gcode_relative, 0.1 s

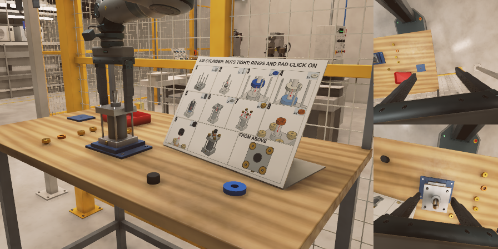R 485 -228 972, -1 0 -100, 0 100 0, 100. L 564 383 1297, 0 0 -100, 0 100 0, 128. Base. Camera -100 -953 1140, 76 60 -24, 62 -79 -1

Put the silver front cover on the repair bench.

G4 P0
